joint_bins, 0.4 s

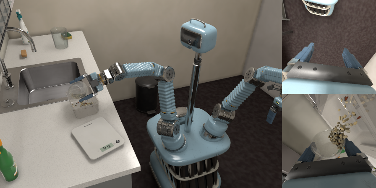R joints 49 -34 -19 89 -46 35 -33, 15 -703 1039, 0 -95 -31, 48 27 -83, 88. L joints -23 12 2 62 -20 113 18, 424 202 931, 0 0 -100, 0 100 0, 94. Torso joints 235. Camera 1040 -731 1711, -77 27 -58, 34 94 0

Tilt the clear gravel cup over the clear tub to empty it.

136 126 126 129 141 123 161 234 128 128 128 128 128 128 128 255 128
